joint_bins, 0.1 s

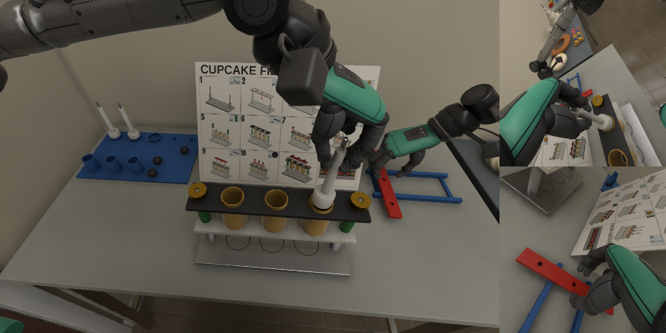R joints 83 38 -95 48 129 -75 -95, 572 -247 850, -1 0 -100, -9 100 0, 39, tips 15 20 124, 23 74 125, 7 73 125, -10 40 66, -21 40 59. L joints 102 37 -81 119 95 -62 9, 363 -52 1080, 0 0 -100, -24 97 0, 5, tips 14 -37 124, 24 -58 125, 6 -57 125, -10 -43 56, -22 -42 51. Torso joints 269. Base. Head 11 43. Camera 124 15 1321, 65 14 -75, 19 -98 -2

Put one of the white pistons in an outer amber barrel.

128 128 128 128 128 128 128 102 128 128 128 128 128 128 128 128 128 128 128 128 128 128 128 129 129 125 129 126 132 128 0 128 128 128 128 128 128 128 128 128 128 128 128 128 128 128 128 128 128 128 128 128
